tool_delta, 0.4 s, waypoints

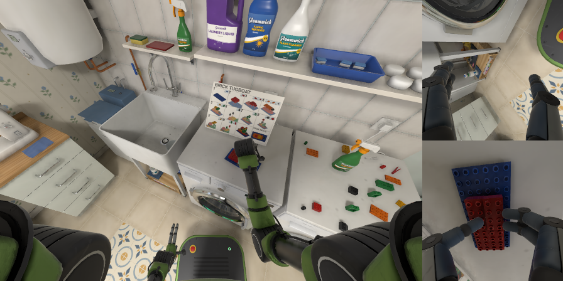R 188 710 415, 3 100 3, -58 5 -81, 29, tips 0 -23 128, 12 23 130, -12 23 130. L -220 1083 96, 0 69 72, 0 72 -69, 126, tips 0 75 145, 12 -74 147, -12 -74 147. Base. Head 0 52. Camera 1595, 0 78 62, 100 0 0

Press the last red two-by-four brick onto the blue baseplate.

R500479501512499500502t500499500i500500500m500500500 L500500500 B500500500
